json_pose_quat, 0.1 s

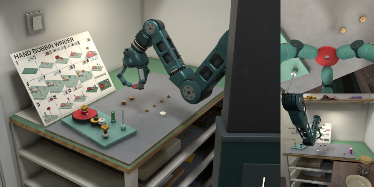R 325 364 124, 0 -1 -100, -9 -100 1, 32, tips 0 -25 136, 21 12 136, -21 12 136. Base. Camera -954 266 664, 91 6 -40, 6 -100 -2
{"arm": {"position": [0.325, 0.364, 0.124], "rotation": [0.004, 0.999, -0.045, 0.002], "gripper": 0.032, "thumb": [0.000, -0.025, 0.136], "index": [0.021, 0.012, 0.136], "middle": [-0.021, 0.012, 0.136]}, "base": [0.000, 0.000, 0.000]}

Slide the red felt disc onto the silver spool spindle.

{"arm": {"position": [0.279, 0.382, 0.129], "rotation": [0.003, 1.000, 0.006, -0.002], "gripper": 0.017, "thumb": [0.000, -0.020, 0.134], "index": [0.015, 0.008, 0.133], "middle": [-0.015, 0.009, 0.134]}}
